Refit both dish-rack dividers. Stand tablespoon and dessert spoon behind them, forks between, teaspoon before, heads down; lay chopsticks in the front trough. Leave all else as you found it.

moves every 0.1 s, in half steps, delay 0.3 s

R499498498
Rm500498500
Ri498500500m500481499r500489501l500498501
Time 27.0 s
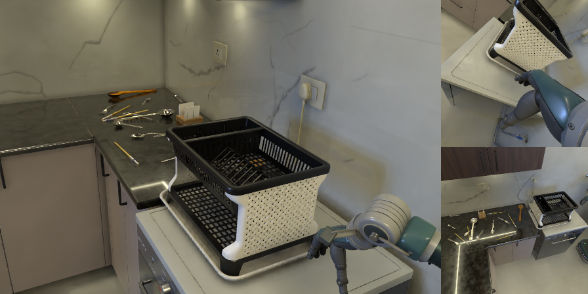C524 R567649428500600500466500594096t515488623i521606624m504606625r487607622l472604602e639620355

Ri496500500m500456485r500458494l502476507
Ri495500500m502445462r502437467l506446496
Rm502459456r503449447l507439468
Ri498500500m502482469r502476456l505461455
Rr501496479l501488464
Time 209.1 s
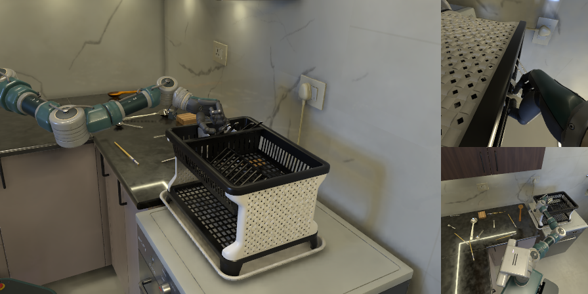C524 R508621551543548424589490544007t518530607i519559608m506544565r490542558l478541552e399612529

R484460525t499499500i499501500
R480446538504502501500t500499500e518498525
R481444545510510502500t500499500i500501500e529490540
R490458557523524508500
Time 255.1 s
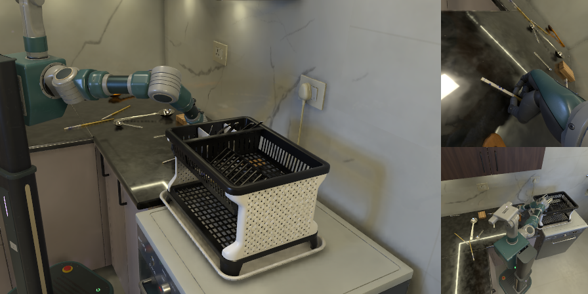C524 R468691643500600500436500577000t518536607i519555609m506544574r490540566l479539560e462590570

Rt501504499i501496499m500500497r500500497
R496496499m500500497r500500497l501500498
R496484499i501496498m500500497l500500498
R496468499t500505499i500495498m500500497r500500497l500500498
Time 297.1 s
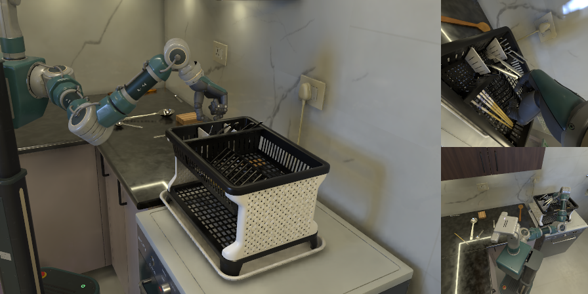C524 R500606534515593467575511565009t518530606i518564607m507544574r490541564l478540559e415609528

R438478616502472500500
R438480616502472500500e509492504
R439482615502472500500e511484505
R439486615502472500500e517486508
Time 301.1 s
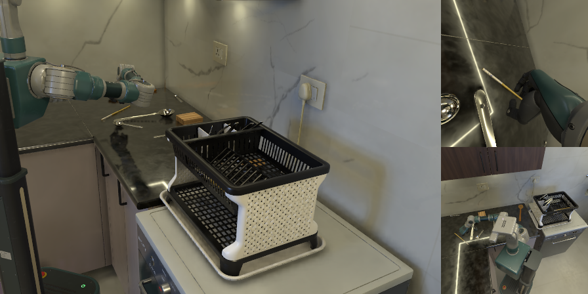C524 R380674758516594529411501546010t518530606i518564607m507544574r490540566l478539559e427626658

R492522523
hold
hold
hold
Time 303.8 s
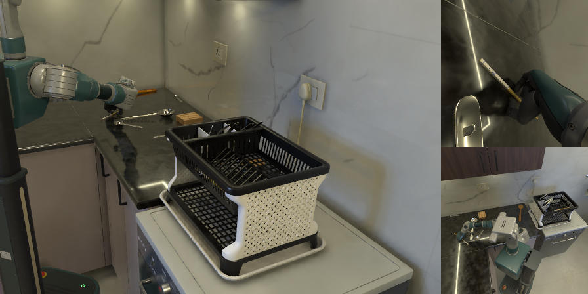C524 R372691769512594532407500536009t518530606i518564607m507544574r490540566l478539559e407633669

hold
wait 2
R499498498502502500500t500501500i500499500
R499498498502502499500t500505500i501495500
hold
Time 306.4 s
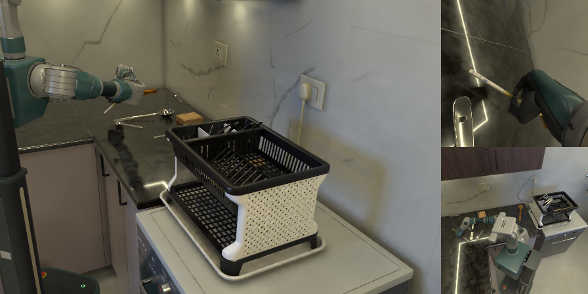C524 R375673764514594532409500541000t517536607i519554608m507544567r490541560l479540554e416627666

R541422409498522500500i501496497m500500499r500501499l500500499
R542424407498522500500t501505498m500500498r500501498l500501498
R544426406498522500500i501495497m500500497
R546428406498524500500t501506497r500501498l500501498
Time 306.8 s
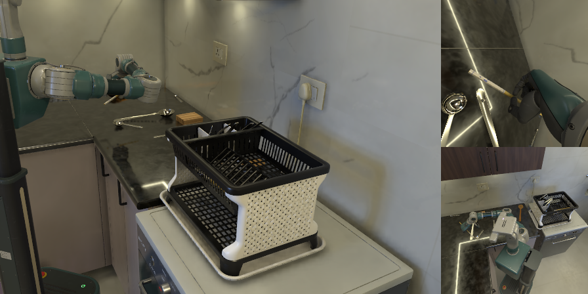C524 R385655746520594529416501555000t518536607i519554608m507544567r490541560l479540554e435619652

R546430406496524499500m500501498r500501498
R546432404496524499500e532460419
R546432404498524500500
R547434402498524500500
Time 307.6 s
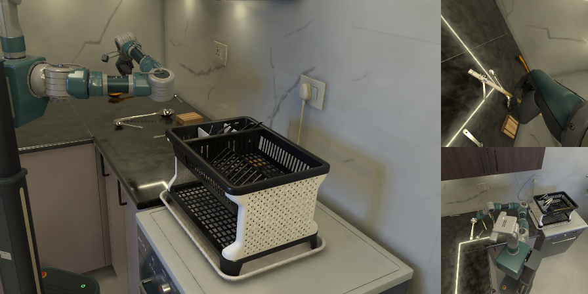C524 R407626705529594519440502580000t518536607i519553608m507545563r490543556l478542552e453604616

R550446397496526499500
R550450397496526499500
R549456403498524500500
R530472437498514500500
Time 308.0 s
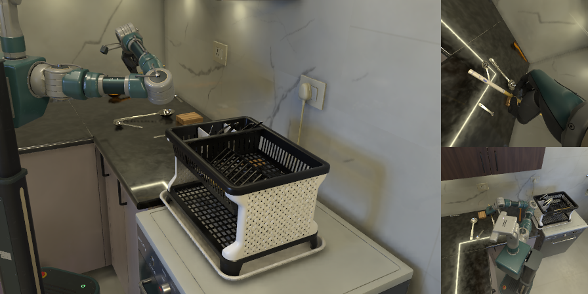C524 R419614683533594513457503590000t518536607i519553608m507545563r490543556l478542552e455599595

R510488478
hold
Rt500504498i500497499
Rt500503498i500498499m500499502r500499501l501500501
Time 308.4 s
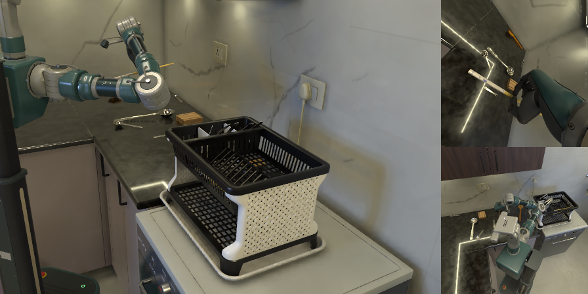C524 R427607666534594507470504595000t518536607i519553608m507545563r490543556l478542552e452598577

R497498497500502500500m500499503r500499502l501499502
R510488476500508502500t501503498r500499503e495506478
R532470436498518501500m500500502l500499502e484510449
R551460403498524500500e474512423
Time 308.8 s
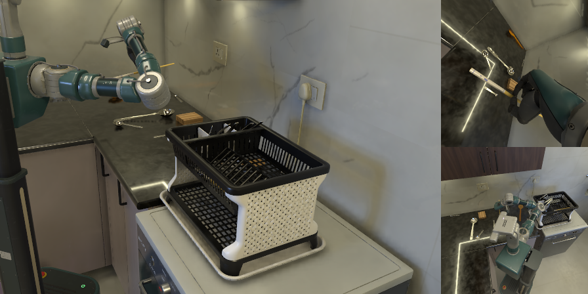C524 R428607667534594507469504595000t518536607i519554608m507544564r490542557l478541552e452598577

R554462392498526500500
R554470390498528500500
R554474392496528499500i501496498l501500500
R556476392496528499500t500504498
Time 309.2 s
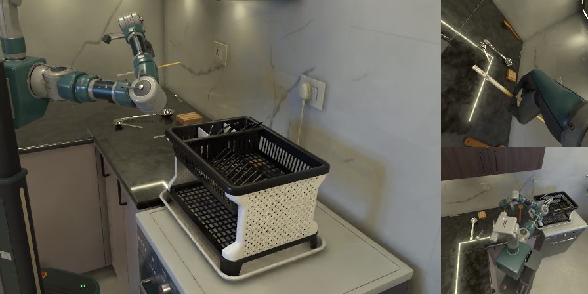C524 R436601652534594501483505598000t518536606i519554608m507544567r490542560l478540554e449599569

R556480392498528500500i501496497m500500499r500500499l501501499
R556486390498528500500t501505498i501495497m500500498r500501498l500501498e429496412
R557488388496528499500m500500497e422486415
R557490388496528499500t500505498i500496497m500501498r500501498l500501498e430492433
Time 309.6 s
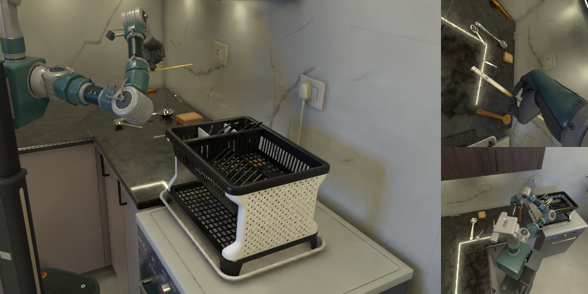C524 R449595629533594493503506600000t518536606i519554608m507544567r490542560l479540554e440603552

R556496390498528500500e444508453
R558502393498528500500t500504498i500497498e451512463
R558504393498528500500m500500501l500499501e460514471
R558504393498530500500t501505497i501496498r500500501
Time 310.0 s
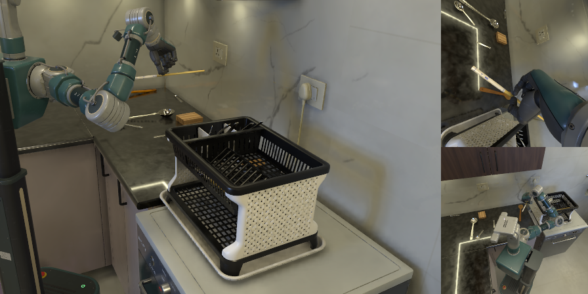C524 R462593604531594485524508597000t518536607i519554608m507545564r490543557l478542552e426602535

R558504393496530499500
R560506393496528499500t501506497m500500499r500500499l501500499
R560508393498528500500
R560506393498528500500l500501499e495498497
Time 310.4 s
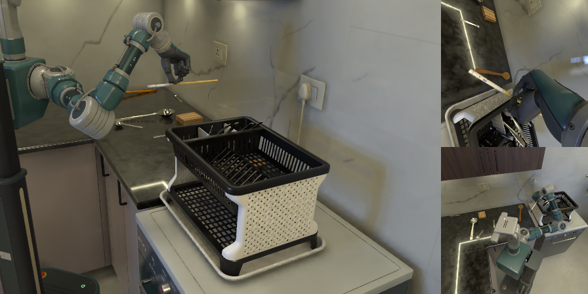C524 R475594580526594478544508589000t518535607i519553608m507545565r490543557l478541552e416604528

R560506393496528501500e505498503
R559512395496528501500
R559520397498528500500
R557532397498528500500
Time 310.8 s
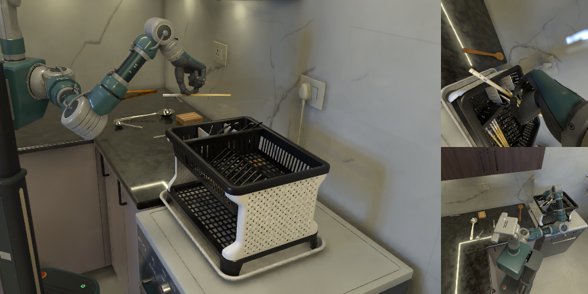C524 R487596556520594472561510578000t518536607i519554608m507545564r490543556l478542551e412604525

R556544401496526499500
R554556408496524499500
R552568414498522500500
R543578426498520500500
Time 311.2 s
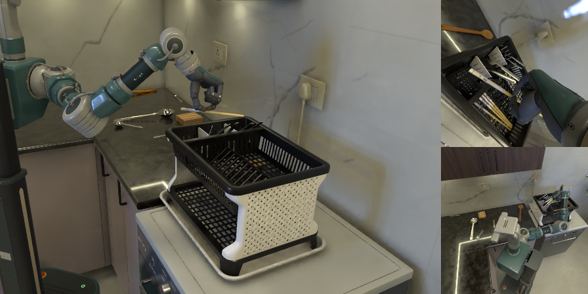C524 R500602532513594468576512564000t518536607i519554608m507545564r490543556l478542551e413602526

R530584446498516500500
R515582467499510498500
R501576486
R493568496t500505497
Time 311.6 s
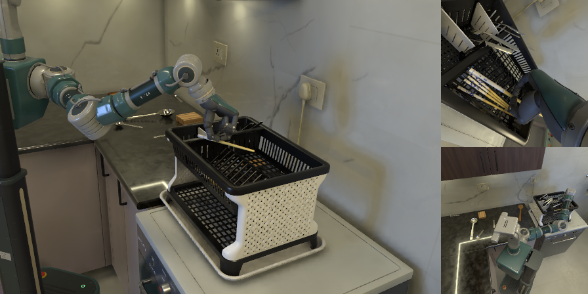C524 R510617513506594466585513551000t518536607i519554608m507545564r490543556l478542551e415604528

R490562500498500500500t500503498i500498499m500500501r500500501
R491552502m500499502r500499502l501499502
R493538502m499499503r500499503
R493524502t500502499i500499499m500500501r500500501l500500501
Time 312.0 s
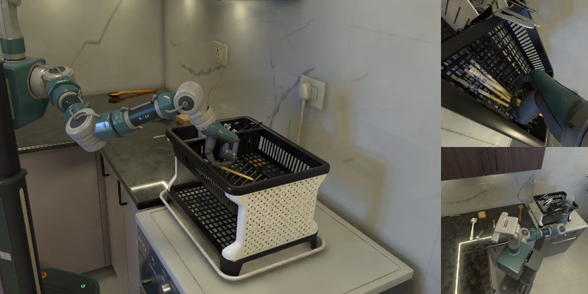C524 R510634509506593465587512548000t518536607i519554608m507545564r490543556l478542551e413613527

Rt501500500i500499500m500501499r500501498l500500499
R496498501t500499500i500501499m501500498r500500498
Rt500497500m500500498r500500498l500501499
R496494501t500496500i500502499
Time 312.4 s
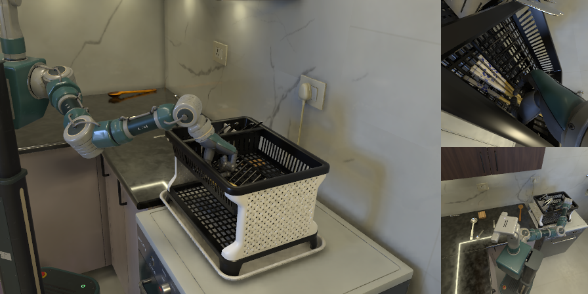C524 R509641509506593464587513548000t517536606i519554608m507544566r490542559l478541553e411619527

Rt500495500i500503500
Rt500495501
R496496501t500495501
hold
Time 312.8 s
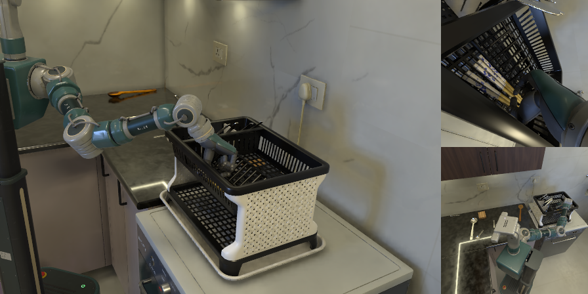C524 R509641509506593464587513548001t518534606i519556607m507544563r490542556l478542552e411619527

R500486502t500496500
R503468505
R508448510
R510438511
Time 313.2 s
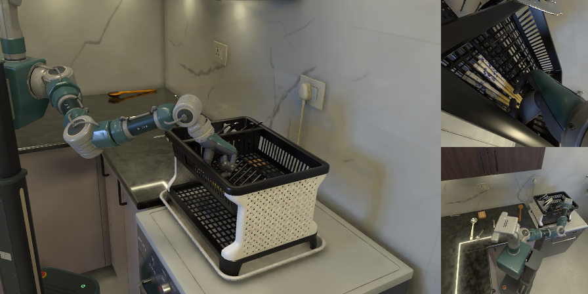C524 R509641509506593464587513548005t518531607i519558607m507544563r490542556l478542552e411619527

R510434511500498498500t500503500i500503500m500499505r500498503l501498502
R508432510t500505499m500500506r500498506l500499503
R504426509t499497499i498509500m500500506r500499505l501498505
R502416509t499491499i498513500m500500506r500500503l500499502
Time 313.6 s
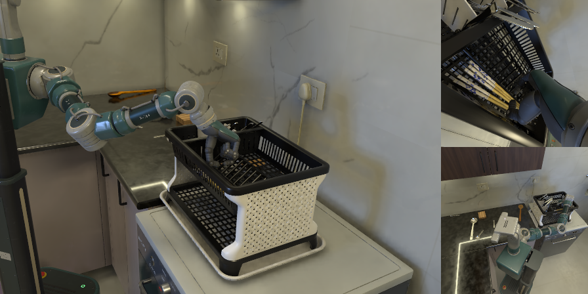C524 R511630510506593465587512548008t518528607i519558607m507544564r490542556l478542552e414613527

R500418506t497486501i497517500r500500502l500500502
R499430504t497485508i497517508m499500503r500500502l500500502
R499452504t497487511i498512510
R499478504t499491508m500500501r500500502
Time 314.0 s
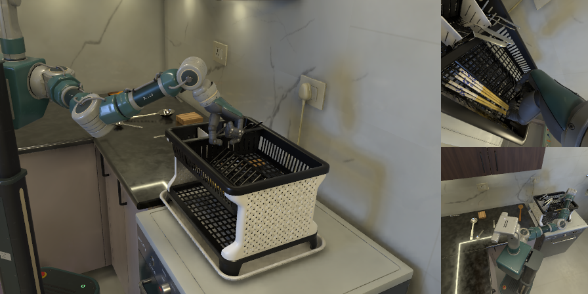C524 R512613511507593465586512549017t517525606i517569607m507544572r491541562l478540556e418603529

Rt499496504i500503504r500500502l500500501
Rt500498501
Rt501499501l500500501
Rl501499501
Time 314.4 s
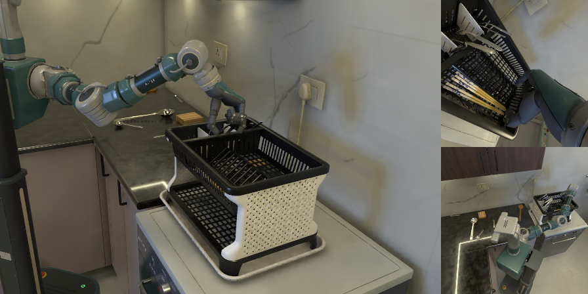C524 R513605511507593465586512549040t514510616i515584617m506544574r491540564l478540558e420595531

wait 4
R496500507
hold
hold
R499498506
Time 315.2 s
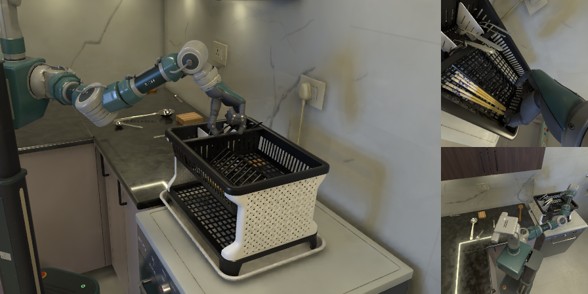C524 R513605511507593465586512549042t515508617i514586619m507544574r491540565l479539559e420595531

hold
hold
R497498503
hold
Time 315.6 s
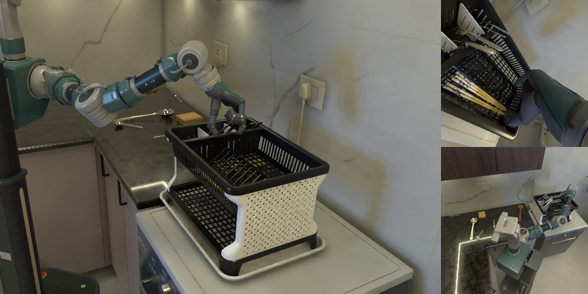C524 R513606512507593465586512549042t515508617i514586619m507544574r491540565l479539559e420596531

hold
hold
hold
hold
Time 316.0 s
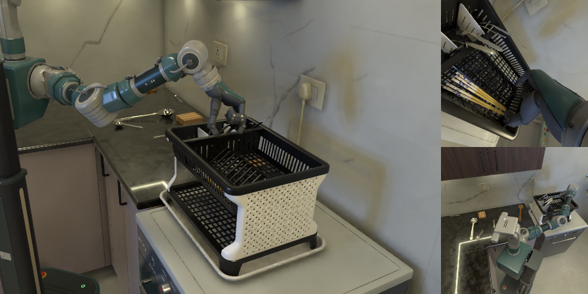C524 R513606512507593465586512549042t515508617i514586619m507544574r491540565l479539559e420596531

hold
hold
hold
hold
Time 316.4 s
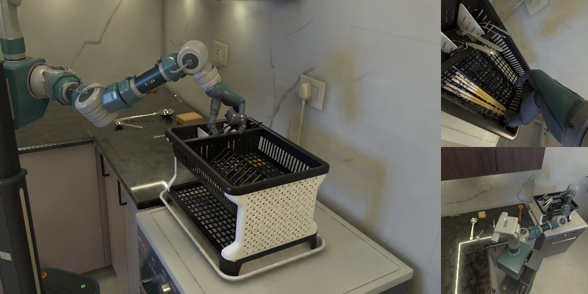C524 R513606512507593465586512549042t515508617i514586619m507544574r491540565l479539559e420596531

done
